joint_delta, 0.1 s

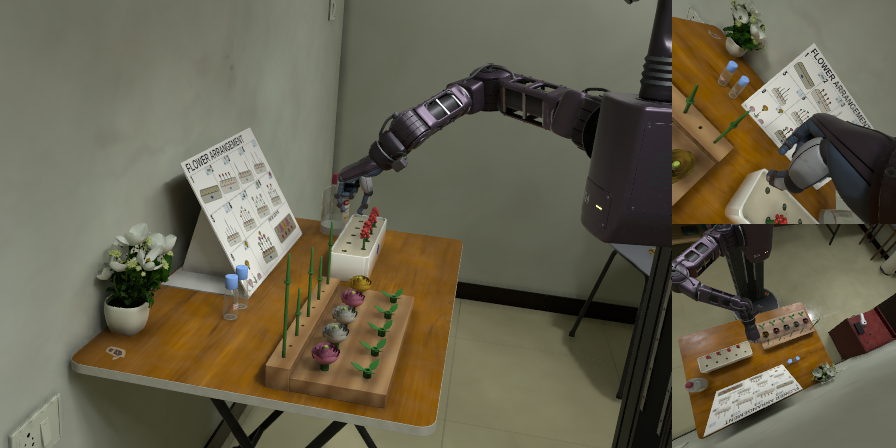R joints 103 65 -117 115 48 -61 70, 510 -280 183, 2 -11 -99, 99 -12 3, 13, tips 13 20 104, 13 56 105, 5 36 62, -8 34 56, -18 33 50. Torso joints 569. Base. Camera 559 1144 616, -1 -95 -31, -100 -1 7

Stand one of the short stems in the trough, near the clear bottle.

R502465525498515506512496t500505499i500497499m500500500r500500499l500500500 B500500500
